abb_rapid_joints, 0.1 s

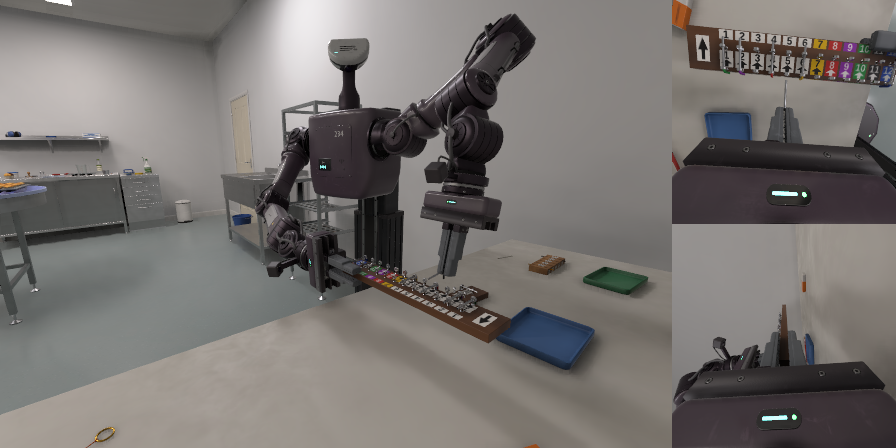R joints 43 -11 -71 60 -11 11 128, 468 382 83, 17 99 0, -5 1 -100, 12. L joints 8 130 -33 112 -40 26 -77, 384 514 106, 21 -4 -98, -17 -98 0, 2. Torso joints 680. Camera 849 722 295, -69 -69 -23, -70 71 -2
T_ROB_R: MoveAbsJ [43.3,-11.3,-70.6,60.3,-11.3,11.5,128.0], vmax, fine, tool0;
T_ROB_R: g_MoveTo 11.5;
T_ROB_L: MoveAbsJ [8.3,129.8,-33.5,112.0,-40.4,26.2,-77.4], vmax, fine, tool0;
T_ROB_L: g_MoveTo 1.9;
Set_torso [680.2];

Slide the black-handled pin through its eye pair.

T_ROB_R: MoveAbsJ [43.1,-11.3,-70.6,60.4,-11.1,11.7,127.9], vmax, fine, tool0;
T_ROB_R: g_MoveTo 0.0;
T_ROB_L: MoveAbsJ [9.6,130.4,-33.8,114.0,-40.7,25.8,-76.5], vmax, fine, tool0;
T_ROB_L: g_MoveTo 4.4;
